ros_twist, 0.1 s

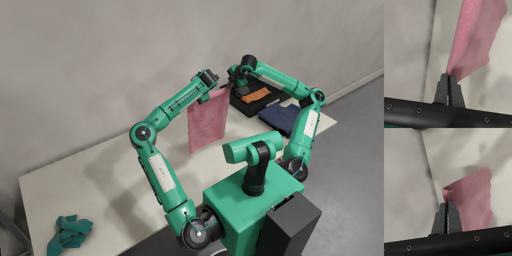R 599 -340 1269, 57 0 -82, -82 0 -57, 4. L 599 -106 1272, 57 0 -82, -82 -2 -57, 4. Base. Camera -335 492 2039, 64 -40 -65, -55 -83 -3

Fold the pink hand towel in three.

right_twist: {linear: {x: 0.028, y: 0.028, z: 0.000}, angular: {x: 0.00, y: 0.00, z: 0.00}}
right_gripper: {position: 0.006}
left_twist: {linear: {x: 0.034, y: 0.037, z: 0.000}, angular: {x: 0.00, y: 0.00, z: 0.00}}
left_gripper: {position: 0.000}
cmd_vel: {linear: {x: 0.000, y: 0.000}, angular: {z: 0.00}}
